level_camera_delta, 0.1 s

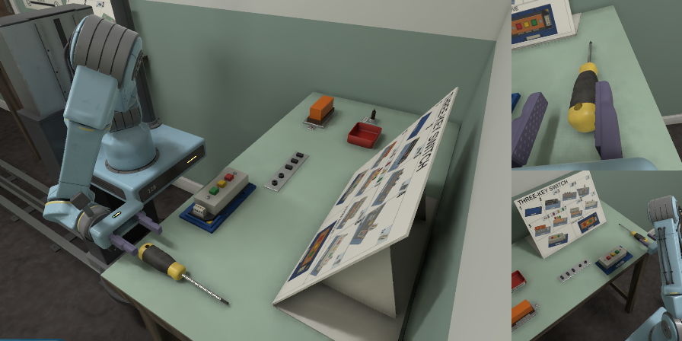R -233 466 388, 84 5 -54, -54 0 -84, 49. Camera 513, -1 61 80, 100 2 0

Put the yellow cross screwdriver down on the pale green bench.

R487464508500500500500
